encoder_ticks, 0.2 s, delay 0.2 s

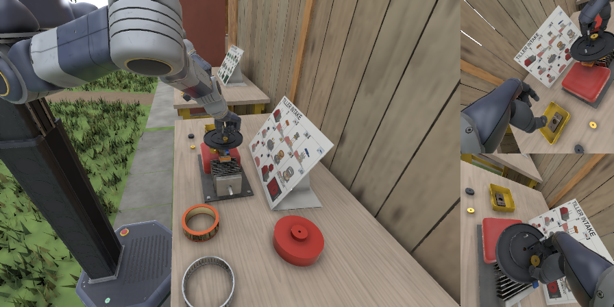R joints 26 101 -120 95 78 -26 33, 502 -25 220, 0 -1 -100, 68 73 -1, 11, tips 15 29 124, 15 66 126, 6 43 74, -10 40 66, -22 39 59. L joints 84 98 -92 108 97 -49 -1, 459 311 322, 0 0 -100, -91 41 0, 22, tips 15 -21 124, 16 -72 125, 6 -43 74, -10 -40 66, -21 -40 59. Torso joints 634. Base. Camera 380 -688 606, 18 81 -56, 98 -20 1
2349,3202,686,3132,2932,1751,2425,11,15,29,124,15,66,126,6,43,74,-10,40,66,-22,39,59,3002,3159,1002,3272,3157,1492,2032,22,15,-21,124,16,-72,125,6,-43,74,-10,-40,66,-21,-40,59,634,0,0,2048

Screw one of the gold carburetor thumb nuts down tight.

2343,3192,703,3164,2767,1674,2676,0,16,36,122,16,56,123,6,43,71,-10,40,63,-21,39,56,3003,3160,1004,3273,3158,1491,2032,22,15,-21,124,16,-73,125,6,-43,74,-10,-40,66,-21,-40,59,633,0,0,2048
